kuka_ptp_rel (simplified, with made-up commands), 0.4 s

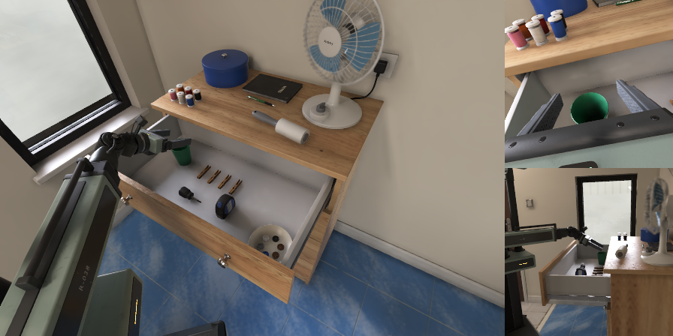R joints -84 23 -50 -48 -121, 265 695 134, 63 61 -48, 70 -71 2, 98. Torso joints 527. Camera 395 -87 724, 13 68 -72, 97 -23 -4

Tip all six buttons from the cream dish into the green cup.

PTP_REL {A1 3.22, A2 3.7, A3 -4.75, A4 -6.42, A5 -2.99}
GRIP(71.7)
